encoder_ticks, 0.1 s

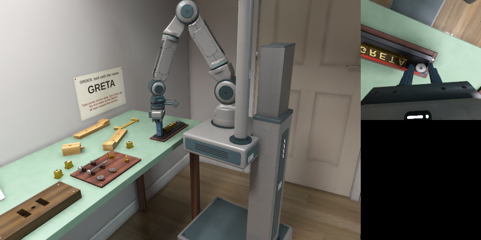R joints -15 24 22 138 -26 21 -153, 336 187 37, 0 -1 -100, -54 84 -1, 35. Torso joints 492. Base. Camera -496 1050 545, 59 -73 -35, -79 -62 -4
1883,2324,2300,3618,1747,2291,308,35,492,0,0,2048

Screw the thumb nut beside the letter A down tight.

1882,2324,2300,3618,1748,2291,309,0,492,0,0,2048
